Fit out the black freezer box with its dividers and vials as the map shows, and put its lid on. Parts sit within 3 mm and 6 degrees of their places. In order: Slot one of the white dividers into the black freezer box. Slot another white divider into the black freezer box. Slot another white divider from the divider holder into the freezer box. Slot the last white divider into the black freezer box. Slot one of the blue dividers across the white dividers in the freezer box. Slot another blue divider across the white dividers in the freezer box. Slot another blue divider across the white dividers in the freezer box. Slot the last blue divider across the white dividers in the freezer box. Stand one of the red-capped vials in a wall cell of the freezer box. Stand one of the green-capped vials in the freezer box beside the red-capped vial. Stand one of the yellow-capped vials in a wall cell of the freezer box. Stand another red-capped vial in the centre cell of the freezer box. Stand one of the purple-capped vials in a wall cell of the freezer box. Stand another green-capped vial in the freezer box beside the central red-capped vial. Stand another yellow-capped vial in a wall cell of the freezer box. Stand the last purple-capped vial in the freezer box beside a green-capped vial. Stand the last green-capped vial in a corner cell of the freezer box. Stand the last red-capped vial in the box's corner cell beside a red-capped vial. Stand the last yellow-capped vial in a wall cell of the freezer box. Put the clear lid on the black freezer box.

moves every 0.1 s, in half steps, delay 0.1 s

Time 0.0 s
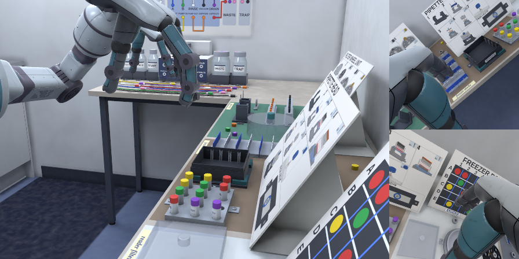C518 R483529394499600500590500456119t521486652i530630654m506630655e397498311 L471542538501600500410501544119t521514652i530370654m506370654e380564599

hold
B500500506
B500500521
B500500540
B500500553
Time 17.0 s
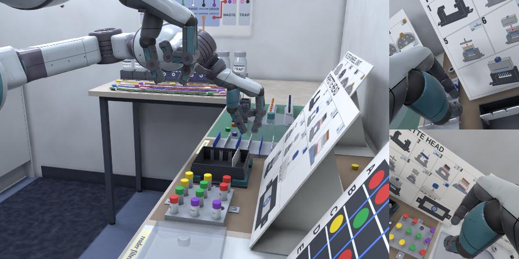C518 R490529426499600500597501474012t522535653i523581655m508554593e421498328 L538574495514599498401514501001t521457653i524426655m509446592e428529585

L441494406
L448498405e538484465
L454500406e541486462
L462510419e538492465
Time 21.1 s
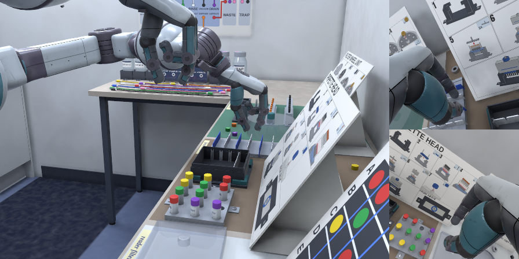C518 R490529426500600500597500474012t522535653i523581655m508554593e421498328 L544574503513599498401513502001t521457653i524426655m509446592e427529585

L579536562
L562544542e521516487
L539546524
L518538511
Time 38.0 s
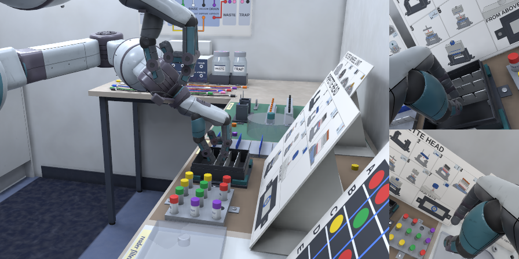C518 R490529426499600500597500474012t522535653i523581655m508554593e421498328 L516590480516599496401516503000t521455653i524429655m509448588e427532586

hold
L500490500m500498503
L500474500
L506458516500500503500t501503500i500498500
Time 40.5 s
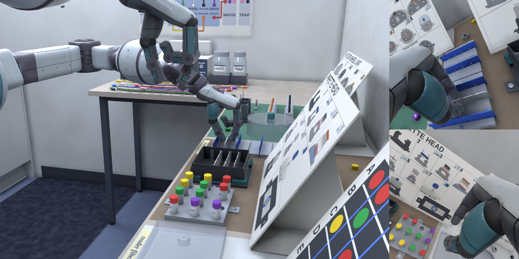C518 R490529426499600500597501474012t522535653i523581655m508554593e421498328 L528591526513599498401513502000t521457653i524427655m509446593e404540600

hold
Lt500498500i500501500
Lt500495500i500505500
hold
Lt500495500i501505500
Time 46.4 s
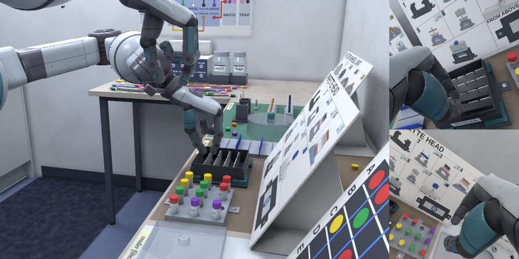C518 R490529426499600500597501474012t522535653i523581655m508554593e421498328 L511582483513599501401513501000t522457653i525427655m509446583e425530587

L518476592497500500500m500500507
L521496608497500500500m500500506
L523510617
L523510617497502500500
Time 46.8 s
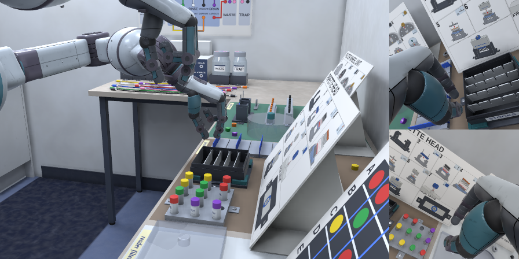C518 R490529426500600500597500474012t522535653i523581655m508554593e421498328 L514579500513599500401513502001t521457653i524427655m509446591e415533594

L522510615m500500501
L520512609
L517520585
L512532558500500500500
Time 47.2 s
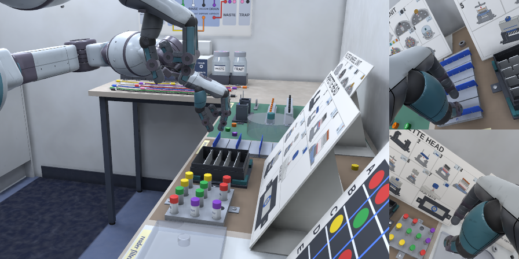C518 R490529426500600500597500474012t522535653i523581655m508554593e421498328 L519581523513599498401513502001t521457653i524427655m509446593e401539601

L506532529
L502522512
L500510500
hold
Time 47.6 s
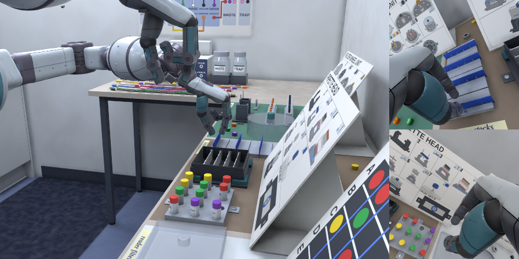C518 R490529426499600500597501474012t522535653i523581655m508554593e421498328 L520587528513599498401513502001t521457653i524427655m509446593e396542603

hold
hold
L500512500
L500524500497498500500
L500528500
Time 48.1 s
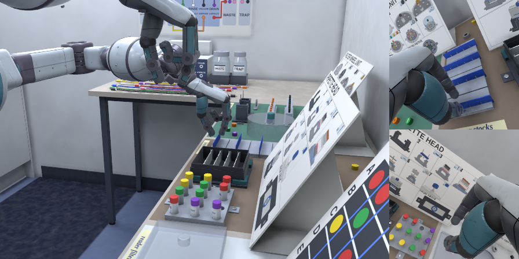C518 R490529426499600500597500474012t522535653i523581655m508554593e421498328 L520587528513599498401513502001t521457653i524427655m509446593e397542603

L501520502t500499500i500502500
L501510502t500495500i500506500
L500504500
Lt500496500i501506500
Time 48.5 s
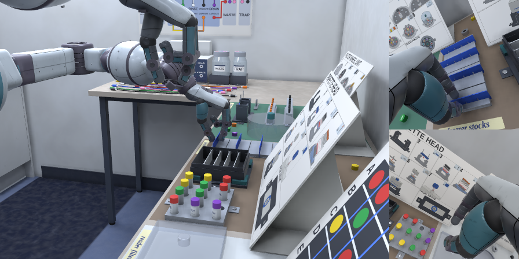C518 R490529426499600500597500474012t522535653i523581655m508554593e421498328 L520592528513599497401513501000t521455653i524430656m509446593e396542603

L500498500t500496500
L500484500t500496500
L500466500500502500500t501497499i501505499
L500444497502512499500t501494498i501509497m500500497
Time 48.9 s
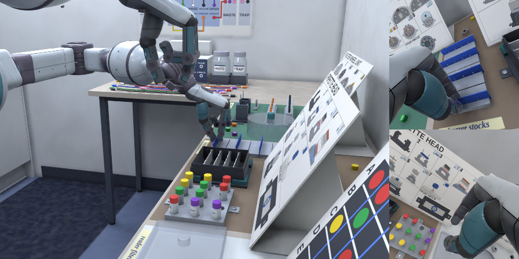C518 R490529426499600500597501474012t522535653i523581655m508554593e421498328 L520590528513599497401513501000t521452654i525433656m509446593e396542603

L499432490502524499500t501491496i502512495m500501496
L499434462502546499500t501489496i501509497m500500496
L497448432502564499500i501506498m500500496
L496470406502574496500m500500496
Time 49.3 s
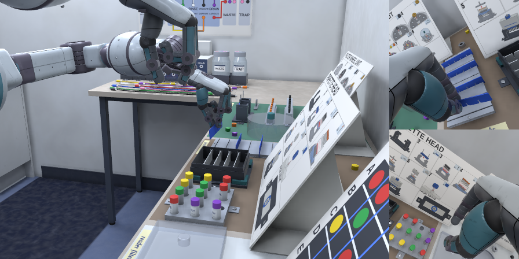C518 R490529426500600500597500474012t522535653i523581655m508554593e421498328 L519577523514599496404514524000t521454653i525438654m509446588e398540603

Re500498500 L497488395502576496500m500500496e548484480
L496500390502576496500
L495502383500580497500m500500496
L495502380500580497500
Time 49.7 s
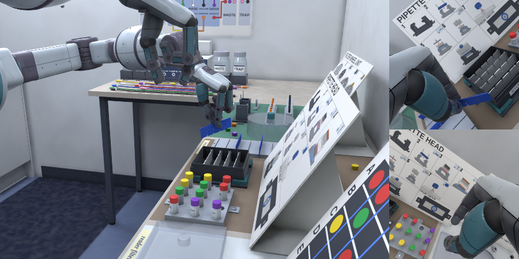C518 R490529426500600500597500474012t522535653i523581655m508554593e421498328 L518574503513599491429516568000t521454653i525438654m509446584e409536597

L496502390500576497500m500500496
L494502392500574497500
L495502396500572497500t502488496m500499498e594488435
L495508415502560499500e580496440
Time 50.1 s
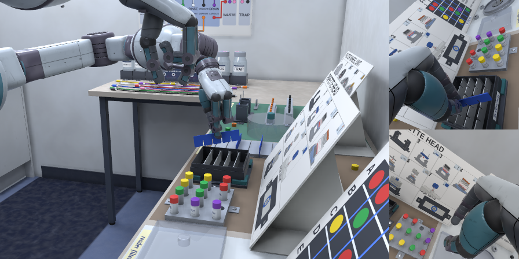C518 R490529426499600500597500474012t522535653i523581655m508554593e421498328 L518574481510599487472516595000t521454653i525438654m509446579e426531586

L496514437502546499500e561500451
L498516467500528500500e536502469
L500512487500516500500e518504484
L500508500
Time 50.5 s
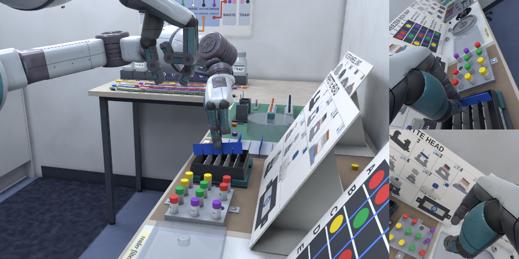C518 R490529426499600500597501474012t522535653i523581655m508554593e421498328 L517577469507599485501515599000t521454653i525438654m509445579e435532579

hold
hold
hold
hold
L502502496506500500500
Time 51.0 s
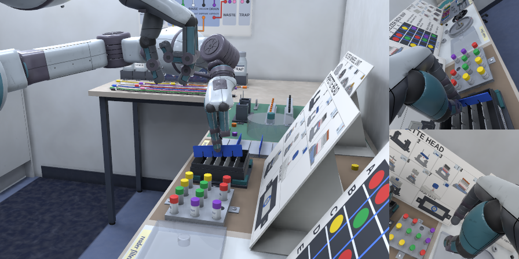C518 R490529426499600500597500474012t522535653i523581655m508554593e421498328 L517578469507599485502515599000t521454653i525438654m509445579e435532579

L506504492510498502500
L507502489510498502500
L505502493508498501500
L502502496506500500500
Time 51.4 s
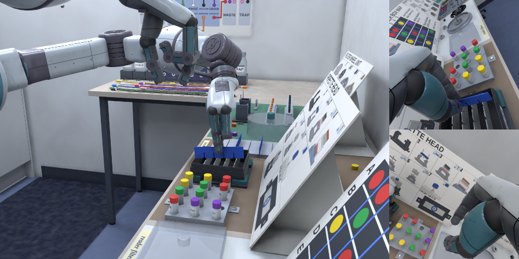C518 R490529426499600500597501474012t522535653i523581655m508554593e421498328 L518578468506599491501509600000t521454653i525438654m509445579e438530576

L500504500
L500508500
L500512500i501504498m500499500
L500512500500500503500
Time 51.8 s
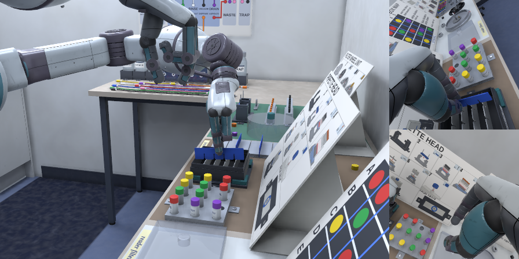C518 R490529426499600500597500474012t522535653i523581655m508554593e421498328 L518580468506600492501508600000t521454653i525438654m509445579e439530576

L498508501
L500508500502500506500
L503508500502500509500
L504512499502500509500
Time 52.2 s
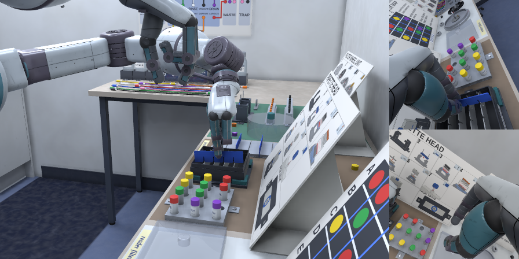C518 R490529426500600500597500474012t522535653i523581655m508554593e421498328 L518581468502600493501507600000t522454653i526437654m509444579e440530575

L504516499501500507500
L502518499502500506500
L502518499
L500516500501500502500
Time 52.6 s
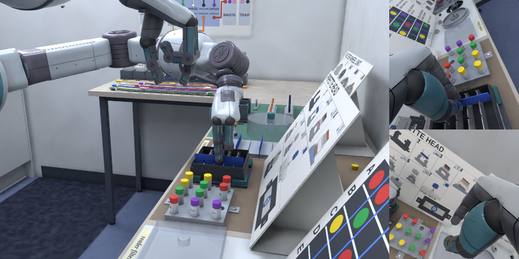C518 R490529426499600500597500474012t522535653i523581655m508554593e421498328 L518585468498600494501506600000t522454653i526437654m509444579e442531573

L500516500t503487496
L500510500
L500508500t502490497i500503499
Lt500497499i500501500
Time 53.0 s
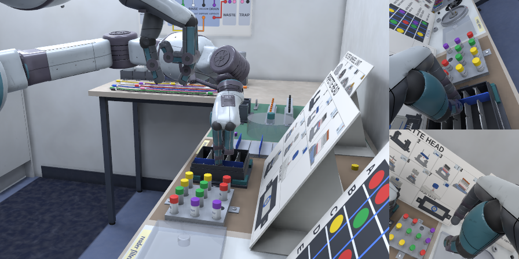C518 R490529426499600500597500474012t522535653i523581655m508554593e421498328 L518587468497600495501505600000t522454653i526437654m509444579e442531573

Lt499500500i500499500
Lt500501500
Lt500501500i500499500
Li500497501
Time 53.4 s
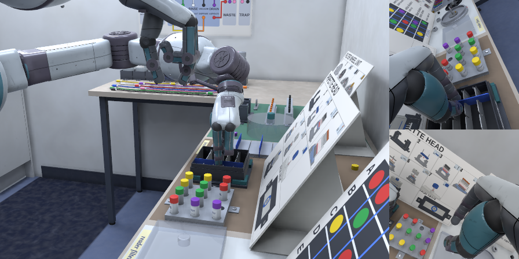C518 R490529426499600500597500474012t522535653i523581655m508554593e421498328 L518587468497600495501505600000t521457654i526438654m509444579e442531573

Lt500501499i499494501
Lt500504499i498490501m500501504
Li498487500m500500507
Lt501502500i499491500m500500507
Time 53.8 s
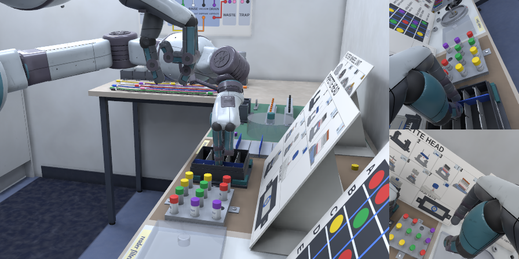C518 R490529426499600500597500474012t522535653i523581655m508554593e421498328 L518587468497600495501505600001t521460653i524431656m509445583e442531573

Lt501499501i500496499m500500507
Lt500498500m500501506
Lt500497500i499497501m500501505
Lt500497500
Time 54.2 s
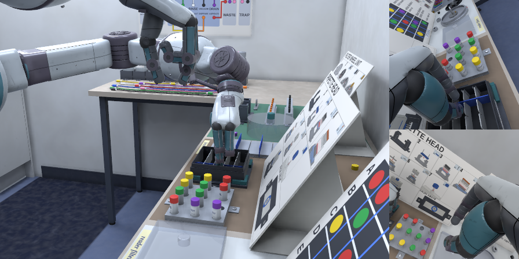C518 R490529426499600500597500474012t522535653i523581655m508554593e421498328 L518587468497600495500505600001t522459653i525430654m509445590e442531573

Lt500497500i499496501m500500502
hold
Li499495501
hold
hold
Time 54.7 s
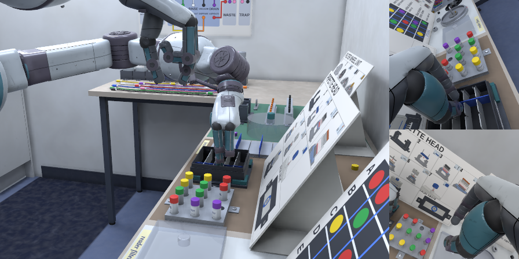C518 R490529426499600500597500474012t522535653i523581655m508554593e421498328 L518587468497600495501505600000t522456653i524430654m509446593e442531573

L500482497500498500500
L503464500498492501500t500502500i499493501
L510450523499470498500i499492501
L517454557497446497500i500499500e443492554
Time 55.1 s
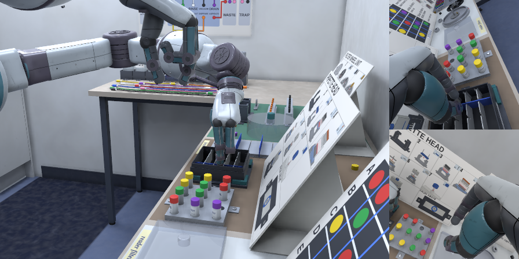C518 R490529426499600500597501474012t522535653i523581655m508554593e421498328 L519583468497600494497506600001t522457653i524424655m509446593e440529575

L526472589497428497500i501503500e425506569
L530492606496422495500
L534508610498420494500i500502500
L535510609498420494500
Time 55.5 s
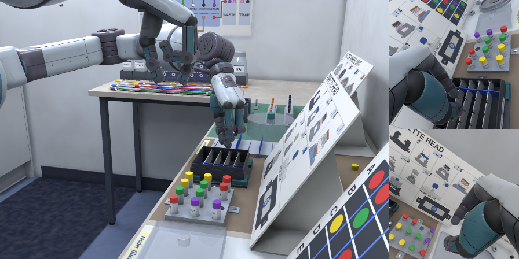C518 R490529426500600500597500474012t522535653i523581655m508554593e421497327 L523578483502600492456508590001t522457653i524426655m509445593e428530585

L534508608499420496500
L534506610499420496500
L534506610499420496500e457518526
L534510605499424496500e467518520
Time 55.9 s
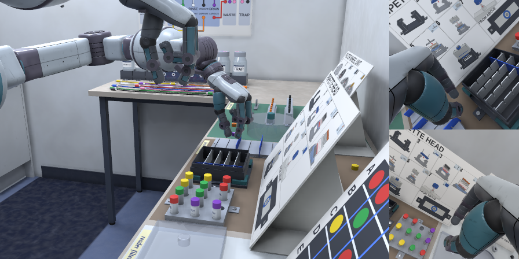C518 R490529426499600500597501474012t522535653i523581655m508554593e421498327 L531580508509599493412511547001t522457653i524426655m509445593e413533595

L526522580500434494500e485516510
L520530554502448496500
L508532528503466497500
L503522510502482499500
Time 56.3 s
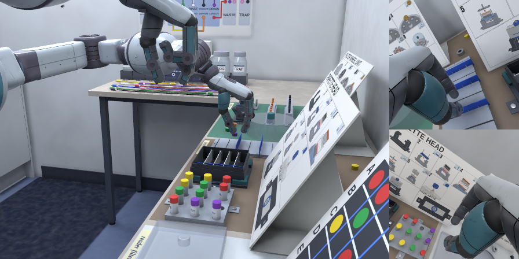C518 R490529426499600500597500474012t522535653i523581655m508554593e421498328 L536584523513599496401513507001t522457653i524426655m509445593e411535597

L500512500502492499500
hold
hold
L500500500
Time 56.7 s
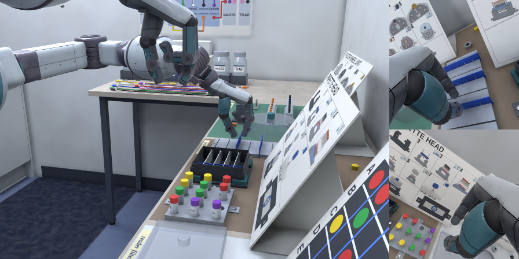C518 R490529426499600500597500474012t522535653i523581655m508554593e421498328 L536586523513599497401514502001t522457653i524426655m509445593e411535596

hold
L500508500
L498522501
L500528503501500502500
L500524503
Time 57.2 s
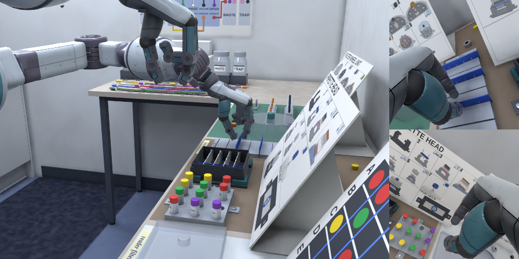C518 R490529426499600500597500474012t522535653i523581655m508554593e421498328 L536590523513599498401513502001t522457653i524426655m509445593e411536596

L501514502t500497500i501505500
Lt500496500i501506500
Lt500496500i501507500
L500500500t500496500i501505499
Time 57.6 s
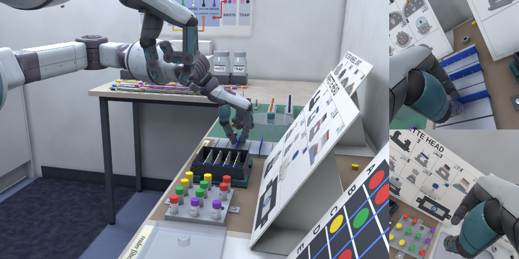C518 R490529426499600500597500474012t522535653i523581655m508554593e421498328 L536592524513599498401513502000t522455653i525431656m509445593e411536596

L500490500t499496500i500504499
L500474500t499500500
L499448496502510499500t500497498i500506498m500500499
L498430491502528499500t501493497i502510497m500501496
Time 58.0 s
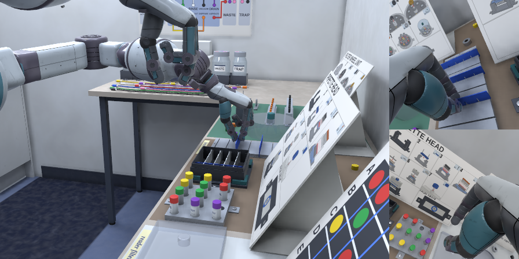C518 R490529426499600500597501474012t522535653i523581655m508554593e421498328 L536588524513599498401513502000t521453653i525434655m509445593e411536596

L489428472502548499500t502490496i502511496
L478444443503568497500m500500496
L470466415502580496500m500500496
L468484401502584496500i501509497m500500496e524494488
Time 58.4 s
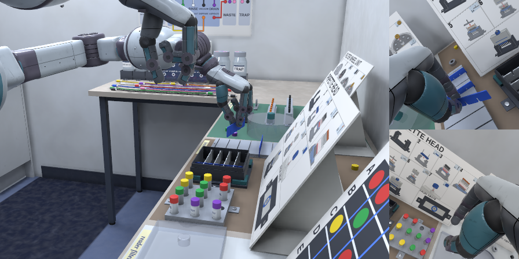C518 R490529426500600500597500474012t522535653i523581655m508554593e421498328 L533576516514599496409514538000t522452652i525436655m509446588e410534597

L467496397500586497500m500500496e537492479
L464502396502586499500e551490470
L466500395500586497500m500500496e561486461
L464502394502586499500e572490452
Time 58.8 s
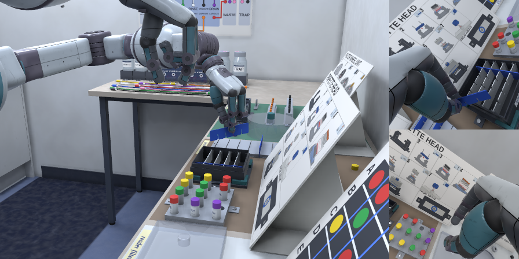C518 R490529426499600500597500474012t522535653i523581655m508554593e421498328 L526574495513599491445515582000t522452652i525436655m509446583e417532593

L468504404502580499500m500499497
L472510418502566499500
L482516445500548500500
L489518472500530500500m500499499
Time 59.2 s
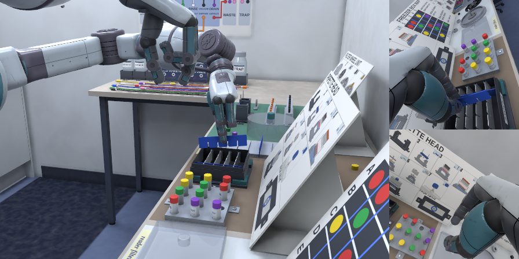C518 R490529426499600500597501474012t522535653i523581655m508554593e421498328 L520576476509599487496514599000t522452652i525436655m509445580e432530582

L496516493498516501500
hold
hold
L499500498501500502500
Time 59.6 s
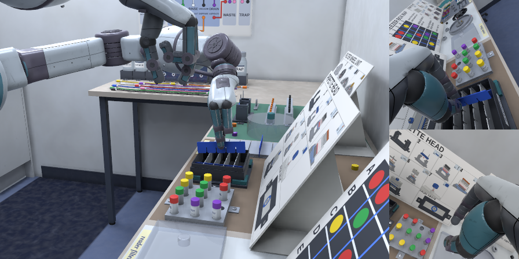C518 R490529426499600500597500474012t522535653i523581655m508554593e421498328 L519577476508599485503515599000t522452652i525436655m509444579e434530580

hold
hold
L502508499500502500500
L502514499500504500500
